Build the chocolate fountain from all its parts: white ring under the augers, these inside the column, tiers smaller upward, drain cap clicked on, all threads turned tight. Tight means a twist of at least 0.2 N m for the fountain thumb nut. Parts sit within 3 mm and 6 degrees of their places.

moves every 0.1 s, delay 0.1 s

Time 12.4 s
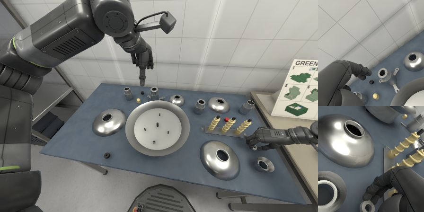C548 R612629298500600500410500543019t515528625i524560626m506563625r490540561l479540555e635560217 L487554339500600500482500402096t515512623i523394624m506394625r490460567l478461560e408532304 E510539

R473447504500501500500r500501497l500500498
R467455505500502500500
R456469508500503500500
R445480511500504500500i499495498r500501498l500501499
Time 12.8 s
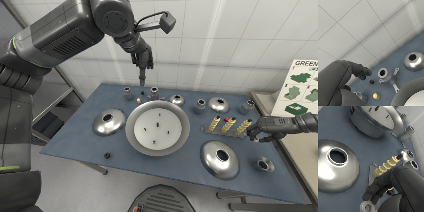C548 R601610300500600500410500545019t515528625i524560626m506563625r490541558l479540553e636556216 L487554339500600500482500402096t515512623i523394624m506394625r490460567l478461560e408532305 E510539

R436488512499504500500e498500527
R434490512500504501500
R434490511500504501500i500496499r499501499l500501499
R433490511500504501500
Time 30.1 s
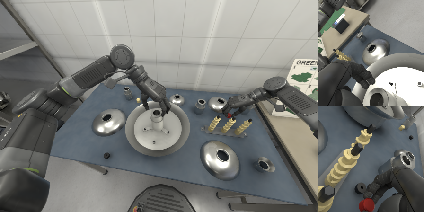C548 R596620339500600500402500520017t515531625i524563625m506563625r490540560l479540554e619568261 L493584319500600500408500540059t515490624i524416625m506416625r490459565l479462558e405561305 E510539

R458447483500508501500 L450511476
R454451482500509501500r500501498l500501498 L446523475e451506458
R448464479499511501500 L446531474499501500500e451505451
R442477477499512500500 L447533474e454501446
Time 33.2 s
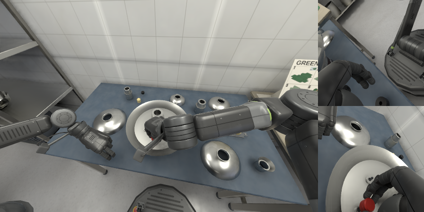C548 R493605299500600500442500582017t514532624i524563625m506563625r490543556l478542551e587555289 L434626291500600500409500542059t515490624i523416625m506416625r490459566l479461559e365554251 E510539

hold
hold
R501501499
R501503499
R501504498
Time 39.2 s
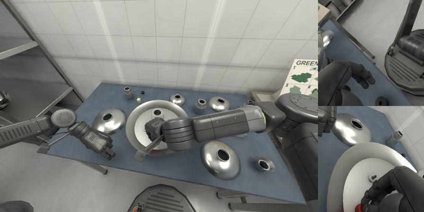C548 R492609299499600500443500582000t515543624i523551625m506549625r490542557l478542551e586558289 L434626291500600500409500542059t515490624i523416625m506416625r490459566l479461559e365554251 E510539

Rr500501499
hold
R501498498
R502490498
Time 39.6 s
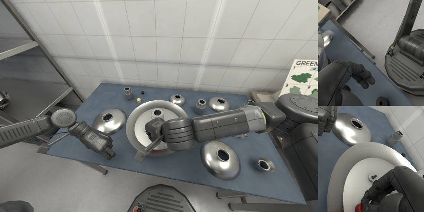C548 R493609299500600500443500582000t515544624i524552625m506549625r490543556l478542551e586558289 L434626291500600500409500542059t515490624i523416625m506416625r490459566l479461559e365554251 E510539

R501484498t501508497m500494498
R501486499m500496498
Rt501509496
Rm500496497
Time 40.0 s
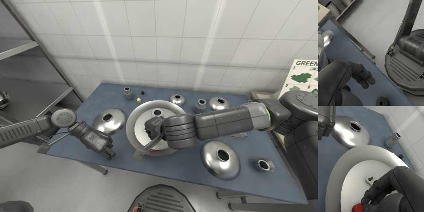C548 R493605299500600500443500582000t516543624i524552625m506549625r490543556l478542551e587556289 L434626291500600500409500542059t515490624i523416625m506416625r490459566l479461559e365554252 E510539

hold
L501500499t500498500i500501500m500501500
Rt500509497l500500499 L500505499t500493500i500507500m500507500
Rt500502500i500499500m500499500 L500513499t500488500i500512500m500512500
Rm499499500r500499501l501499501 L500517499t500493500i500508500m500508500
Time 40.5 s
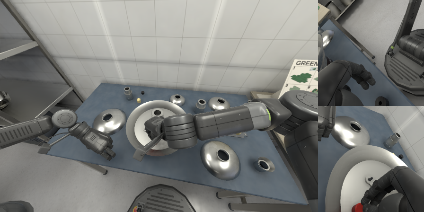C548 R493605299500600500443500582000t516543624i524552625m507550625r490543556l478542551e586556289 L434628291500600500409500542051t515486624i523420625m506420625r490459566l479461559e365554252 E510539

Rt500502499r500499503l501499503 L501518499t500496500i500501500m500501500r500500499
Rr500499503l501499503 L501512499i500502500m500502500r500501500
Rr500500503 Lt500497500i500503500m500504500
Rl500500501 Lt500499500i500501500m500501500
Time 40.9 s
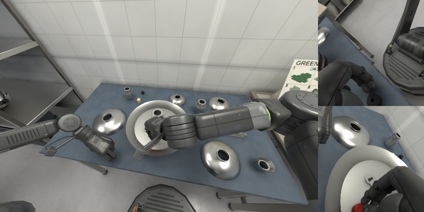C548 R493605299500600500443500582000t516542624i524552625m506550625r490542559l479541553e587556289 L434634291500600500409500542039t515480624i523426625m506426625r490460566l479461559e366556253 E510539

Rt500503499i499499499r500500501l500500501 Lt500494499i500503499m500503499r500500498l500500499
Lt500498500i500501500m500501500r500499500l500500501
Lt500497500i500502500m500503500r500500499l501500500
Rt500496500i500505500m501506500r500499502l500500502 Lr500500501l500500501
Rt500486501i501514501m501515500r500500502 Lt500496500i500504500m500505500
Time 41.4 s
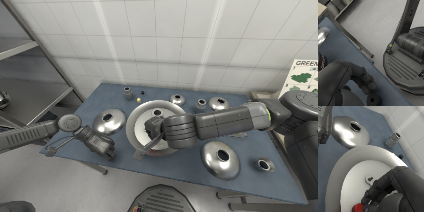C548 R493605299500600500443500582000t515542624i523552625m506550625r490542560l478540554e587556289 L434634291500600500409500542032t515476624i523429625m506429625r490460566l479461559e366556253 E510539

Rt500481501i501516501m501519501r500501503 Li500504500m500505500
Ri500514500m500515500r500500502l500500502 Lt499496500i500504500m500505500
Rr500500502 Lt499496500i500504500m500505500
Li500504500m500505500
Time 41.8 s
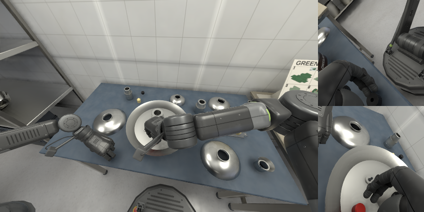C548 R493605299500600500443500582027t515526625i524568626m507568626r490542563l478540557e587556289 L434634291500600500409500542024t515473624i523433625m506435625r490460566l478461560e366556253 E510539

Rr500500502l501500501 Lt500499500i500504500m500502500
Rr500499501 Lt500501500i500504500m500499500
Rr500499501 Lt500499500i501500500m500501500
Rr500499501l500499501 Lt501494499i500501500m500504499r500500499l501500499
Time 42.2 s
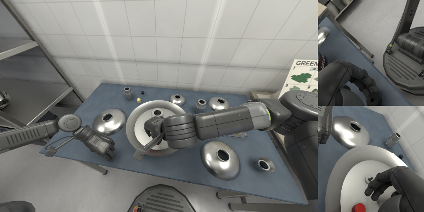C548 R493605299500600500443500582033t515523625i524571625m506571625r490541565l479540558e586556289 L434634291500600500409500542020t515472625i524437625m506437626r490460566l478461560e365556253 E510539

Lt501490498i499502499m500505498r500500497l501500497
R501495500 L501495500t501494498i499502499m500503498
R501483500 L503483502t500493499i499504499m500504499r500500497l500500497
R502469500 L509469506500499500500t500492498m500505499r500500497l500500498
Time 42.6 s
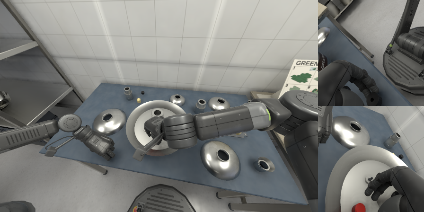C548 R493605299500600500443500582033t515523625i524571625m506571625r490540566l478539559e587556289 L434634291500600500409500542018t515471624i523437625m506438625r490460564l479461557e366556253 E510539

R504460500500499500500e503472498 L520456513500497500500t500491498r500500497l500500498
R511458503500498500500 L529449518500496500500r500500497l501499498
R525465510500496500500 L535446523500495500500i500504499r500500497l501499498
R540476516500494500500 L538447525500495500500t501490497i500505498l500499498
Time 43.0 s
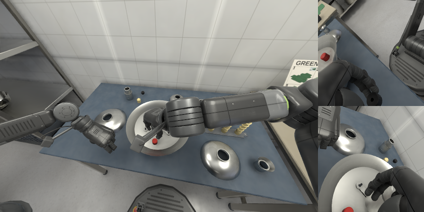C548 R494591300500600500442500581033t515523625i524571625m506571625r490540566l478539559e589546288 L441618296500600500408500539018t515470624i523437626m507438626r490460560l479460555e366557256 E510539

R552489522500492500500 L542452528500494500500t501489497m499506497r500499498l500500498
R558499525500491500500 L545457530500493500500i499505498l500499498e527512551
R561507526500490500500 L548463532500493500500t501488497i499506499r499499498e533508554
R562510526500490500500 L549465534501493500500t500491498i499504499m500505498l500499499e538503554
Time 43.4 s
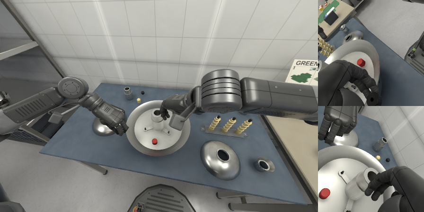C548 R513585308500600500434500575033t515523625i524571625m506571625r490540566l478539559e607547277 L456599307500600499405500532017t515470624i524438625m506439625r491459558l479459552e374563273 E510539

R562511525500490500500 L550466534501493500500r499499499e542499551
R562511526501490499500 L551467534501492500500m500504499r500498499e545494547
R562511526501490499500 L552474534500492500500t500490497m500505498e547492542
R562512526501489500500 L552483535500492500500t501488497i499505499
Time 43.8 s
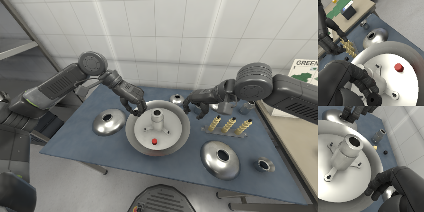C548 R537590318500600499424500565033t515523625i524571625m506571625r490540566l478539559e621553261 L476586321500600500402500522018t515471624i524438625m506439625r490458556l478458551e390563294 E510539

R561511526500489500500 L548496533501493500500m500506498
R559513525500490499500 L540510527501494500500
R553516522501491499500 L526522518501496499500i499506498
R546525519501492499500 L512531509
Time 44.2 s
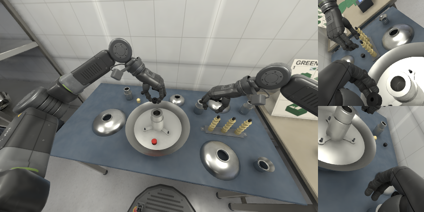C548 R561595329499600499416500554033t515523625i524571625m506571625r490540566l478539559e625558254 L495583334499600499401499512017t515470624i524437626m506438626r490457556l478458551e408561306 E510539

R537537516501493499500e497514502 L503535503
R532549514500494499500e495517505 L499537500t500491498i499504499m500505498
R528552512500495499500e493519506 L498533500t500492498
R524548510e492520507 L499525499
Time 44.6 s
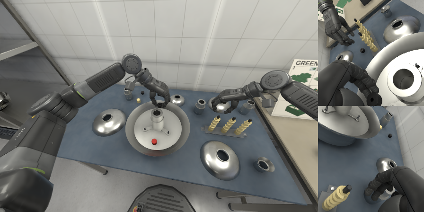C548 R578609336500600500411500545033t515523625i524571625m506571625r490540566l478539559e624563254 L499596337500600500401500511017t515470624i524438625m506438626r490457556l478458551e410568306 E510539

R515537507501498500500e493515506 L500512499
R508526502
R502513500501499499500
hold
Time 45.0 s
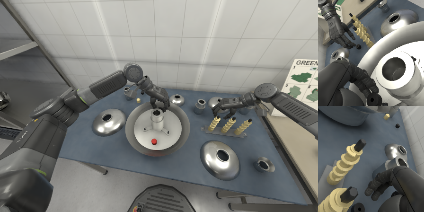C548 R585626339499600499409500542033t515523625i524571625m506571625r490540566l478539559e622570256 L499603336500600500401500511018t515471624i523438625m506438626r490457556l478458551e409571305 E510539

hold
hold
Lt500490498
hold
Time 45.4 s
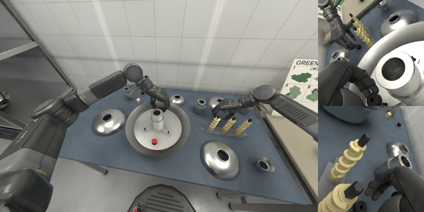C548 R586627339500600500409500542033t515523625i524571625m506571625r490540566l478539559e622570256 L499603337500600500401500511018t515471624i523438625m506438626r490457556l478458551e409571305 E510539

L499499499
R498498499 L498499499t501490497i500505498
hold
hold
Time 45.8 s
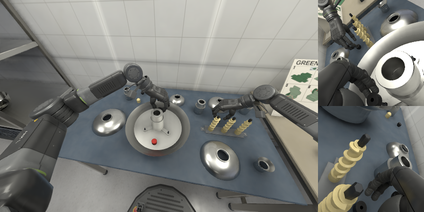C548 R585627339500600500409500542033t515523625i524571625m506571625r490540566l478539559e622570256 L499603337500600500401500511017t515470625i524438625m506438626r490457556l478458551e409571305 E510539

Li499505499
Li499504499
Lt500492498
L499500499
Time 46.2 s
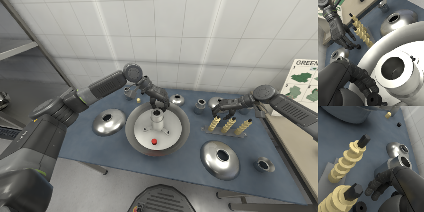C548 R585627339500600500409500542033t515523625i524571625m506571625r490540566l478539559e622570256 L499603337500600500401500511017t515470624i524438625m506438626r490457556l478458551e409571305 E510539

L500503499
L500504499
L500505500
L500504500
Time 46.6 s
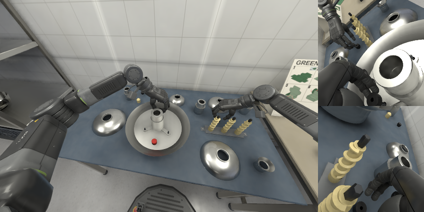C548 R585627339500600500409500542033t515523625i524571625m506571625r490540566l478539559e622570256 L499605336500600500401500511018t515471624i524438625m506439626r490457556l478458551e409571305 E510539

L500504499
L499504499
L499504499
L499505500
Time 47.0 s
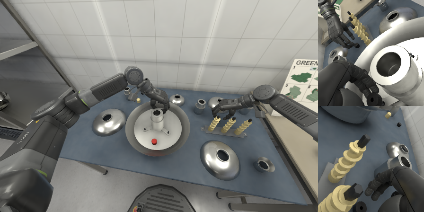C548 R585627339500600500409500542033t515523625i524571625m506571625r490540566l478539559e622570256 L499607337500600500401500511018t515471624i524438625m506439626r490457556l478458551e409572305 E510539

L499505500
L499505499
L499504499
L500504499
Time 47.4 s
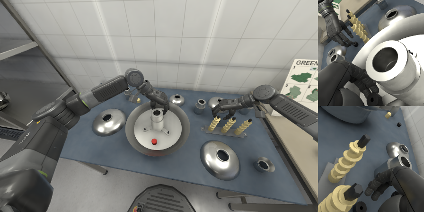C548 R585627339500600500409500542033t515523625i524571625m506571625r490540566l478539559e622570256 L499609337500600500401500511018t515471624i524438625m506439626r490457556l478458551e409574304 E510539

L500504499
L500503499
L499499499t501490497
Lt501489497i499504499
hold
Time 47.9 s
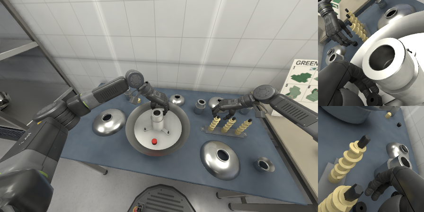C548 R585627339500600500409500542033t515523625i524571625m506571625r490540566l478539559e622570256 L499610337500600500401500511018t515471624i524438625m506439625r490457556l478458551e409574304 E510539

hold
L500499499
hold
Lt501491498i499504499
L500499500t500496499i500502499m500502499
L500498500t500501500i500499500m500499500
Lt500501500
L500497499500499500500t500501500i500498500m500498500
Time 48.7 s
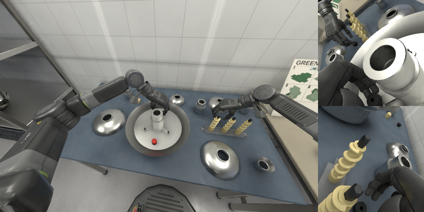C548 R585627339500600500409500542033t515523625i524571625m506571625r490540566l478539559e622570256 L499610337500600500401500511020t515472624i524437625m507438626r490457556l478458551e409574304 E510539

L499498498500492500500t500502500i500497500m500497500
L499499498500485499500t500504500i500495500m500495500
L502500498500486499500t500505500i500495500m500493500r500502503l500501504
L508500500500493500500t500502500m500495500r500502506l500501503
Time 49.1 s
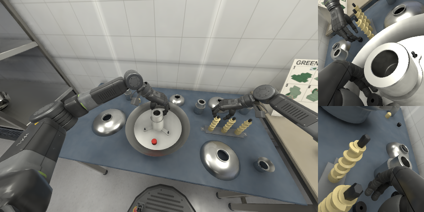C548 R585627339500600500409500542033t515523625i524571625m506571625r490540566l478539559e622570256 L499610336500600500400500498027t515475625i524433625m507434626r490457556l478458551e407574303 E510539

L512499507r500501504l501502506
L512499514t500498500r500500502l501501504
L514499514t499494499r500500502l500501504
L517499507t499491499l500500502
